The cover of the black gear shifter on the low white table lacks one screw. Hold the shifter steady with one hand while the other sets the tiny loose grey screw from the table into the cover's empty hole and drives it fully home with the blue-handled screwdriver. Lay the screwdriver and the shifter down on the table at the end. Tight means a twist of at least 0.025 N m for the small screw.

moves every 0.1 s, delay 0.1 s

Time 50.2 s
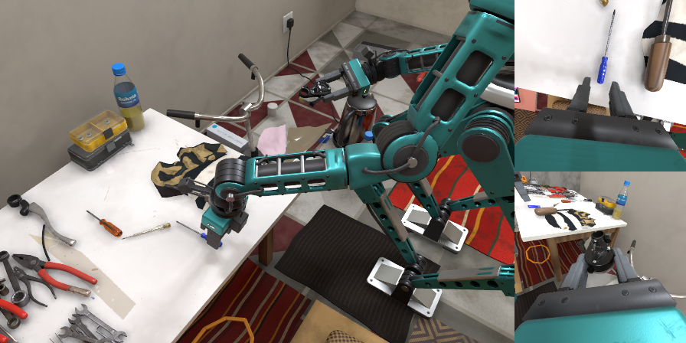C546 R545667492406524475467462587048e657620481 L478682376481598511551500586036e559609368

L499500501
hold
hold
hold
L500502500
L499505500
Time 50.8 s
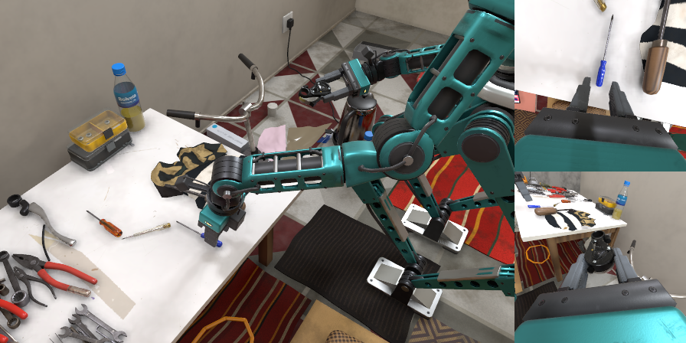C546 R545667492406524475467462587048e657620481 L477682377481598511551500586036e559609368

L499507501
L498509502
L498511501
L498512501500501500500
L498510501
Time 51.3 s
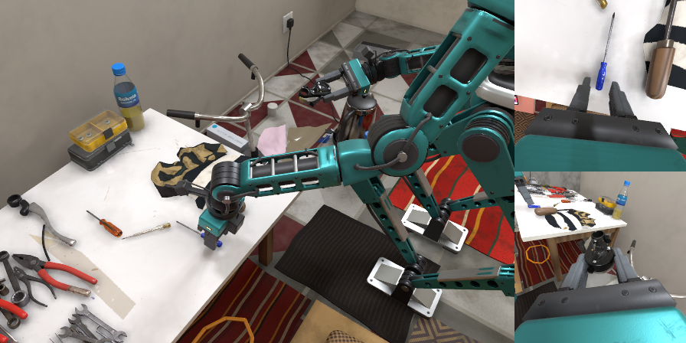C546 R545667492406524475467462587048e657620481 L476687377481598511551500586036e556609371

L498508501
L499505501
L500504500
L500502500
hold
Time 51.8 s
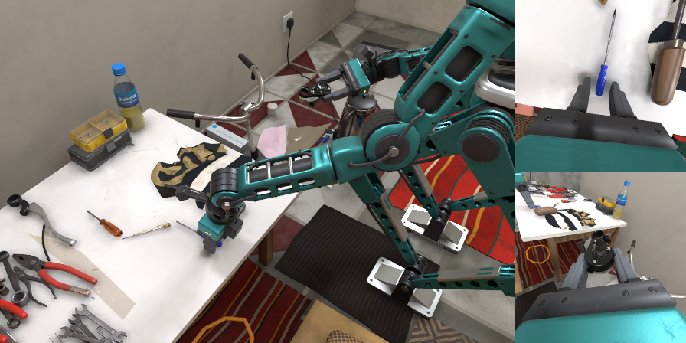C546 R545667492406524475467462587048e657620481 L476690378481598511551500586036e554608373

hold
L500500500500500501464
hold
L500500500
hold
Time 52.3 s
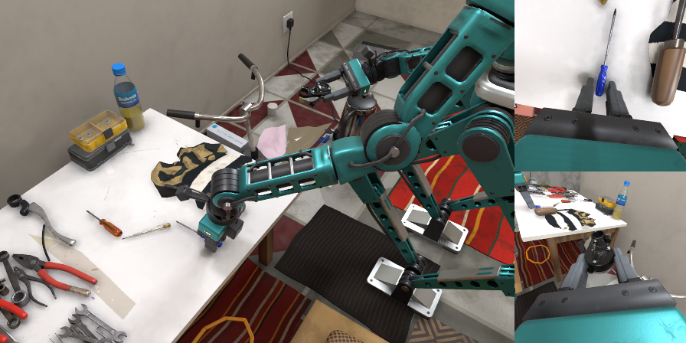C546 R545667492406524475467462587048e657620481 L475690378480597511551500586021e554608372

hold
hold
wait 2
L500494500
L500487500
L500478500e507500488
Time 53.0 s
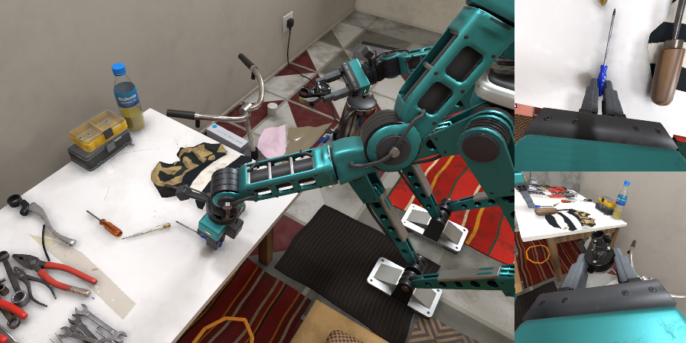C546 R545667492406524475467462587048e657620481 L475688378480597511551500586013e555609371

L500469500
L500462500500501500500
L500458499500503501500
L499462498498508504500
L498469497496514508500
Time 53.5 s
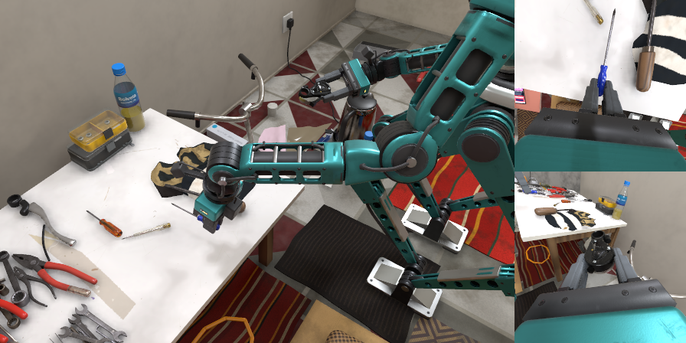C546 R545667492406524475467462587048e657620481 L475669377479597511554502584013e561608363

L497478495494520513500
L496484494492526517500
L496489493489530520500
L496492492487531521500e521492473
L497494493484530521500e519490473
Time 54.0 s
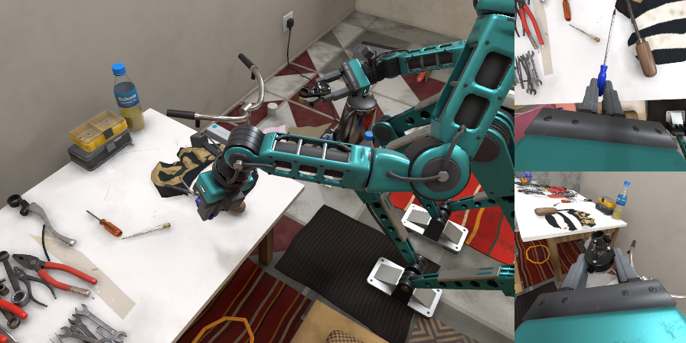C546 R545667492406524475467462587048e657620481 L474659375459590511579530554013e569607354

L496494493482529521500
L497495493481527521500
L497495492479526521500
L497496492476525521500
L497496493475523521500
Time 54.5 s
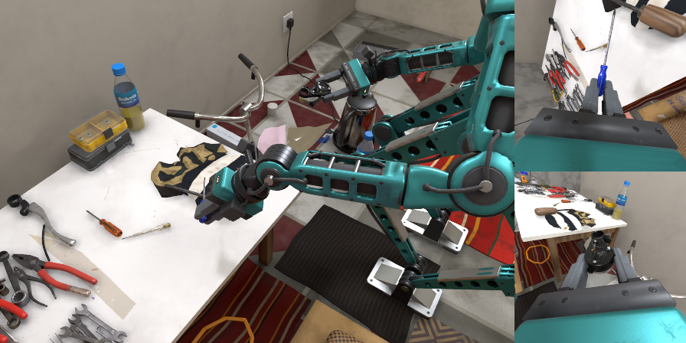C546 R545667492406524475467462587048e657620481 L472656371432572512572569492013e578602342

L498498492473520522500
L498499492472519522500
L498499492471517521500
L498499492470514521500
L498500492468512521500
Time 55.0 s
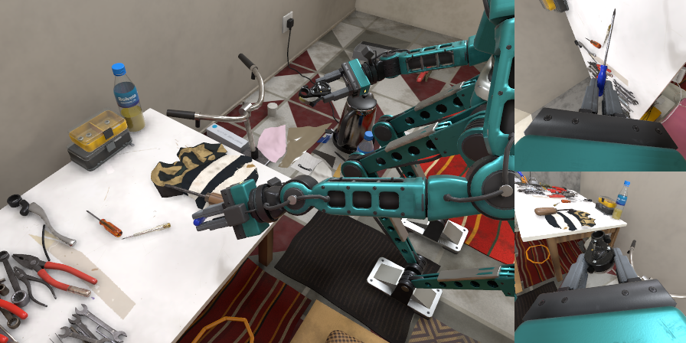C546 R545667492406524475467462587048e657620481 L471655366412546511527569432013e586604344

L498501492467510521500
L499503493468508520500
L500506494470506518500
L501508495476503514500
L500510497483502511500
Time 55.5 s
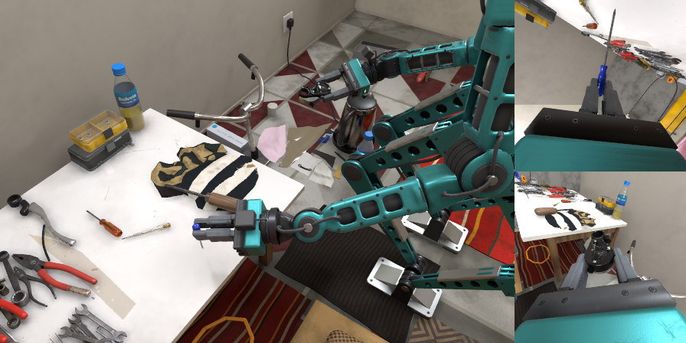C546 R545667492406524475467462587048e657620481 L470656362402516510493520402013e590617367

L500510498489501507500
L500510499495500503500
L500508500
L499505500
L500502499
